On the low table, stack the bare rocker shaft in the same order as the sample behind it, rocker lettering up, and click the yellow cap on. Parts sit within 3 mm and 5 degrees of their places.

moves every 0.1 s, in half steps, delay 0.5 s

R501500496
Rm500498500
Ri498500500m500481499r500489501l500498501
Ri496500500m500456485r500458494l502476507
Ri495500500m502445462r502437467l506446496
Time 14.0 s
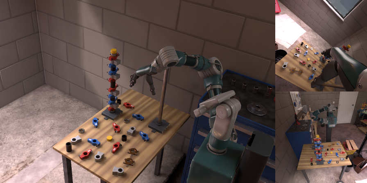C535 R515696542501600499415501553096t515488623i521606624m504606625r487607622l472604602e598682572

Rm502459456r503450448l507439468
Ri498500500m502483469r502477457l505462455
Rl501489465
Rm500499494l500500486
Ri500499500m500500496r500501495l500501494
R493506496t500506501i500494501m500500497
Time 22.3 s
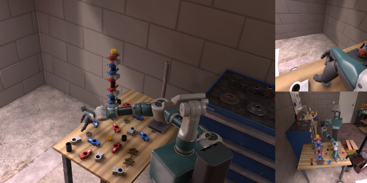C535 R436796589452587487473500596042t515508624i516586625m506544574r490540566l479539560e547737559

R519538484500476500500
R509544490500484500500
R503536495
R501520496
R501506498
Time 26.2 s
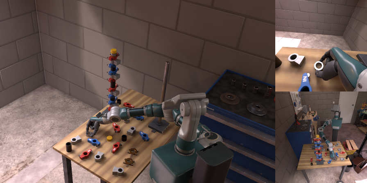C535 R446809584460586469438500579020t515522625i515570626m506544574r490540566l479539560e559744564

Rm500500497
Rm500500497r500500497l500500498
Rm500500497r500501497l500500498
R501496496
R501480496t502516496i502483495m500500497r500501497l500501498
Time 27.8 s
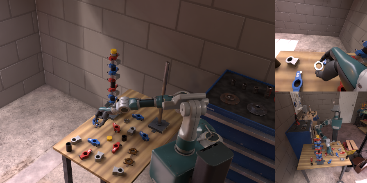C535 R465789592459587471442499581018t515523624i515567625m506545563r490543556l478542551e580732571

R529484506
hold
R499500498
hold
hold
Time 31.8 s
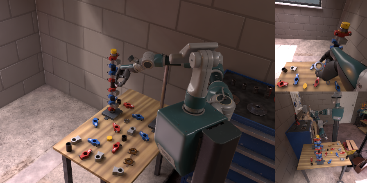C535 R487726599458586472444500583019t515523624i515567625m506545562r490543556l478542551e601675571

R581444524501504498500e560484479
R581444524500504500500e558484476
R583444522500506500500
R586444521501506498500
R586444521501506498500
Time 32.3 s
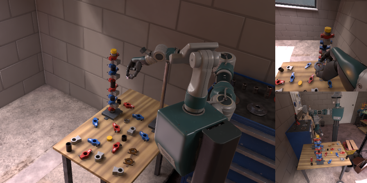C535 R505714606457587474448500585019t515523624i515567625m506545562r490543556l478542551e617672567

R586446519500506500500
R587448517500508500500
R588452513500508500500
R591458508500510500500
R593468500501510498500
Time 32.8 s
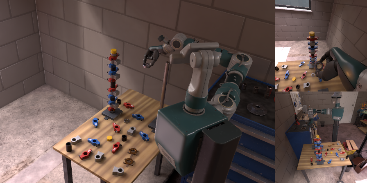C535 R528699613456587477452500588019t515523624i515567625m506545562r490543556l478542551e632669560

R584486489501510498500
R565502480500508500500
R533512478500506500500
R503514480500506500500
R491508487
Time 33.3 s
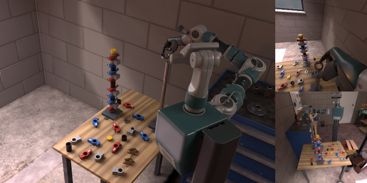C535 R552688617454587480460499592019t515523624i515567625m506545562r490543556l478542551e645671552

hold
R499498496
hold
hold
hold
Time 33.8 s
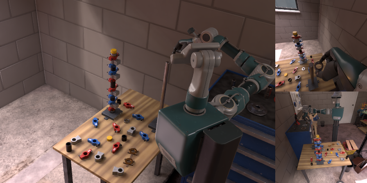C535 R560690613453587483466499594019t515523624i515567625m506545562r490543556l478542551e651674546

hold
R497498495t503516496
hold
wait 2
R485500494
R472500490
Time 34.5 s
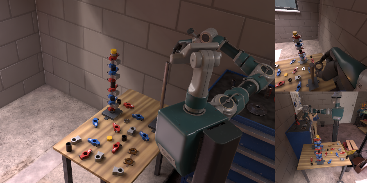C535 R560690613453587483465499594019t515523624i515567625m506545562r490543556l478542551e651674546

R464506488e489492510
R467510491501500502500e492490506
R477510492e495498505
R489508493e500500500
R495510495e500502500
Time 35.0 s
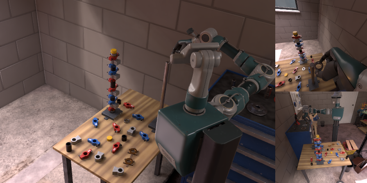C535 R557690612453587483465499594019t516523624i515567625m506545562r490543556l478542551e650674547

R497508497t500516496
R499514498
R499520498
R501542496500504500500
R501562496500506500500
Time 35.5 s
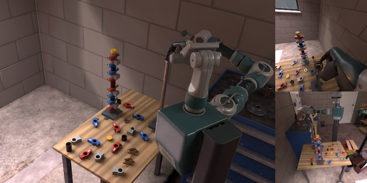C535 R552693611452586484465499594019t516523624i515567625m506545562r490543556l478542551e649672548

R499586496500510500500
R499602496500512500500
R499608496500514500500
R501608496500514500500
R499608496502514501500
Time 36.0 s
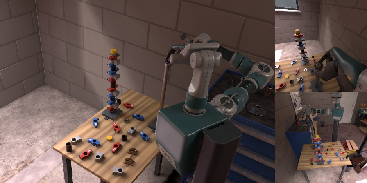C535 R552701611452586484467499594019t515522624i515567625m506545562r490543556l478542551e650675547

R499610496502514501500
R499610496500514500500e486514515
R501610496500516500500
R499608496500516500500
R499608496500514500500
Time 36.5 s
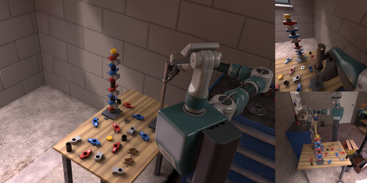C535 R552732611450586490479499598019t515522624i516567625m506545562r490543556l478542551e651680546

R499608498502514501500
R499608498502514501500
R501608498500514500500e464554517
R501606498500512500500e463554515
R499600498502510499500
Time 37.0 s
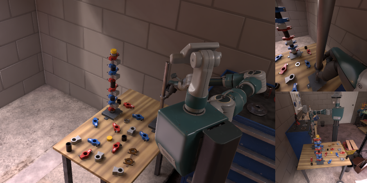C535 R552758611449586496491499600019t515522624i516566625m506545562r490543556l478542551e646687551

R499588498502510499500
R501566498
R501542498500504500500
R501524498t503517497i502485496
R499514498
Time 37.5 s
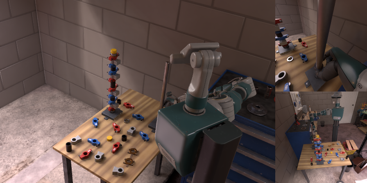C535 R552791610449586502503499600019t514522624i516566625m506545562r490543556l478542551e637702555

R499506498
R499502498
hold
hold
R499500496t501509498i501492498
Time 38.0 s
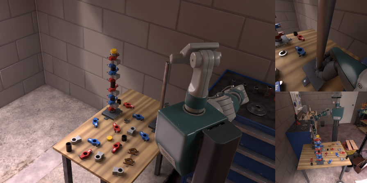C535 R553802610449586504506499600019t515522624i516566625m506545562r490543556l478542551e633710554

R500500494t500501500i500500501
Rt500499500i500501500
Rt500498500i500501500
R499498496t500497500i500501499
R501494496t500497500i500502500
R512482493498498499500t500492500i500511500m500499504r500498504l501498502
R523470483496496499500t500488500i500516500m500499506r500499503l500499503
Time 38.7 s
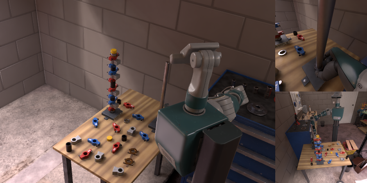C535 R553802610449586504507499600021t515521624i515568626m506545562r490543556l478542551e633710554

R532460459499490498500t500485500i500518500m500500506r500498507l501498505
R535456433500482494500t500491500i500511500m500500506r500500504l500499503e554452477
R532460411500476492500t500496500m500500505r500500504e553452473
R522466402500472492500m500499504r500500502l500500502e550458470
R515470396500468492500m500500503r500500502e544464468
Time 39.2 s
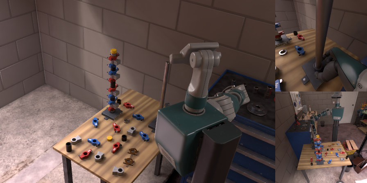C535 R555799609450586502505500600034t515512624i515579626m506544566r490542558l478541553e636707554

R507472396500466492500
R494472399502466492500m500500501r500499501l501500502
R478474405502464492500r500499501
R460474417502462492500
R442476431502462494500r500500501l500499501
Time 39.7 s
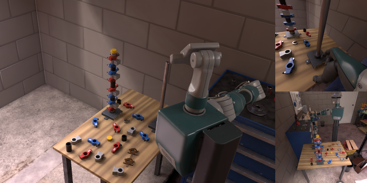C535 R563789586456590492483500599048t515503624i515590626m506543573r490541564l478540557e650695546

R422478444501462498500r500500501
R409482453500462500500e448514546
R401492459500462500500e433514557
R398500462499464502500e418516559
R399512459497466503500
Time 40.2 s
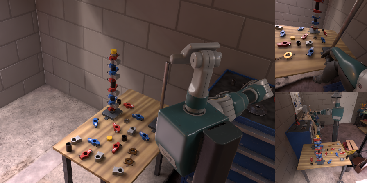C535 R556782562467593482452500588048t515504624i515590626m506544574r490541565l479539559e652692544

R404522456495468505500
R412536451492468506500
R419548447492468506500
R428560443492470506500
R438568446493470504500
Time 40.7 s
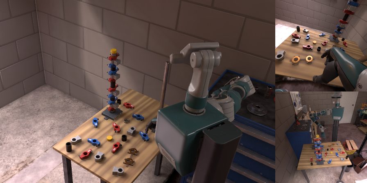C535 R528782549475592469423501564048t515504624i515590626m506544574r490540566l478539560e633697559

R454568457493472504500
R468562473495476503500
R483552485498484501500
R493538494500492500500
R501520496
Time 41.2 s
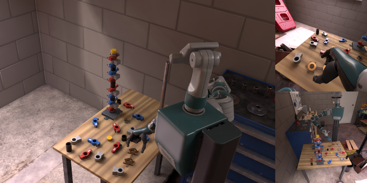C535 R510796537481588457409501542048t515504624i515590626m506544574r490540566l478539560e607707566

hold
R501500498
hold
hold
hold
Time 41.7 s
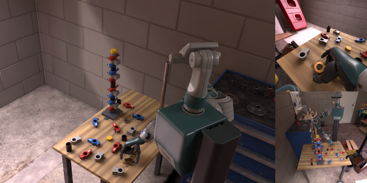C535 R506808533486587452404501529048t515504624i515590626m506544574r490540566l478539560e595712566

hold
R498500499
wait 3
R501504498499500502500t500505500i500496500
R502510499t500511500i500491500
Rt500512500i500490500
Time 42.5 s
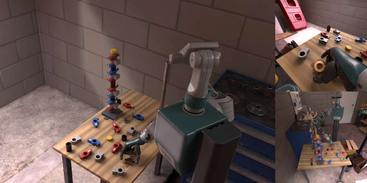C535 R505808533486587452404501530048t515504624i515590626m506544574r490540566l478539560e594712566

Rt500511500i500490500
Rt500509500i500489500
Rt500509500i500488500
Rt500508500i500493500
Rt500502499i500495498m500500499r500500499
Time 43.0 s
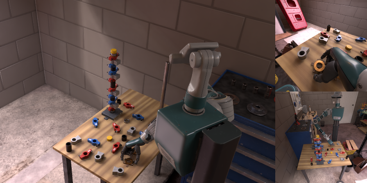C535 R506809533485587452404500529035t515513624i515582626m506544574r490540566l478539560e595713565

Rt501507498i501490497m500500497r500500497l501501498
Rt501512497i502485496
Rt501514497i501487497m500500497r500500497l501501497
Rt501515497i501486497m500500497r500500497
Rm500500497l501500498
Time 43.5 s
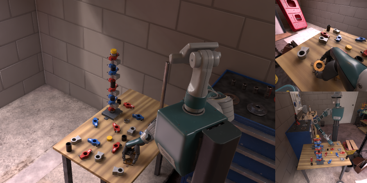C535 R506809533485587452404500529024t515519625i515573626m506543574r490540566l478539560e595713565

Rm500500497r500500497l500500498
hold
R499496498m500500497r500501497l500500498
R501480498
R502460501502502501500m500500497r500501497l500501498
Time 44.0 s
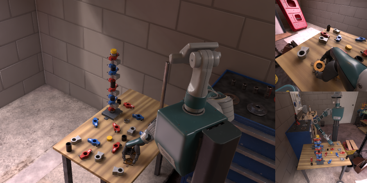C535 R506809533485587452404500530024t515519624i514572625m506544569r490540561l479540556e595713565

R506434508502508501500
R513414514500516500500
R522404527500524500500t500514497m500501498r500501499l500501498e564446507
R530408535500530500500
R534410542500534500500
R538414543498534499500
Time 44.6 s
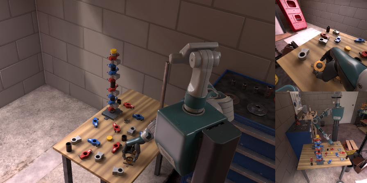C535 R506803534484587453405500531024t515519624i514572625m506544565r490541557l478540553e599708566

R541416546498534499500
R543418547500534500500
R543420547500532500500e567452474
R546420545500528500500
R548420546500526500500
